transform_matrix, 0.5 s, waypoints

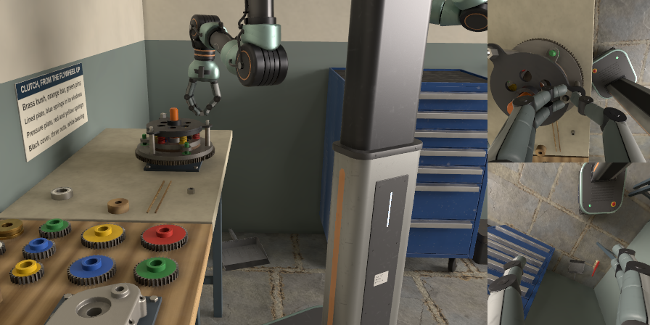R 300 -338 227, 0 0 -100, 0 100 0, 126, tips 0 -75 146, 12 74 147, -12 74 147. L 348 251 160, 4 4 -100, -59 -80 -6, 5, tips 0 10 144, 12 -11 145, -12 -13 146. Base. Camera -878 785 455, 83 -46 -32, -48 -88 1
right matrix: -1.000 0.000 0.002 0.300 0.000 1.000 -0.001 -0.338 -0.002 -0.001 -1.000 0.227; gripper: 0.126; thumb: 0.000 -0.075 0.146; index: 0.012 0.074 0.147; middle: -0.012 0.074 0.147
left matrix: 0.805 -0.592 0.038 0.348 -0.593 -0.804 0.044 0.251 0.004 -0.058 -0.998 0.160; gripper: 0.005; thumb: 0.000 0.010 0.144; index: 0.012 -0.011 0.145; middle: -0.012 -0.013 0.146
base: 0.000 0.000 0.000

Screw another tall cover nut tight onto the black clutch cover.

right matrix: -1.000 0.000 0.002 0.301 0.000 1.000 -0.002 -0.339 -0.002 -0.002 -1.000 0.227
left matrix: 0.860 -0.509 0.039 0.328 -0.510 -0.858 0.057 0.254 0.004 -0.069 -0.998 0.164; gripper: 0.000; thumb: 0.000 -0.001 0.139; index: 0.012 0.000 0.141; middle: -0.012 -0.001 0.141
